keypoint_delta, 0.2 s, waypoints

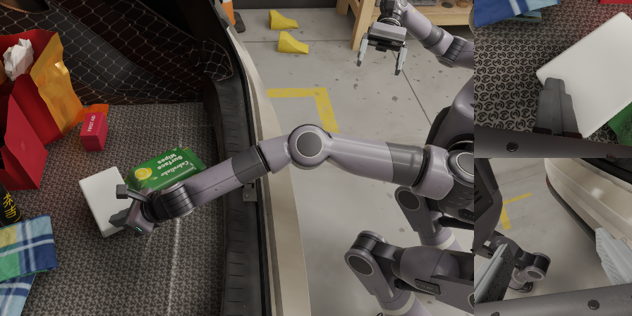R 393 655 950, -31 37 -87, -95 -6 31, 94. L -281 815 544, -77 61 16, 19 -1 98, 0. Camera 886, 0 74 68, 100 0 0

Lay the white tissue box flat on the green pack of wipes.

R499500500499501500499501500 L503516487509507511506508503
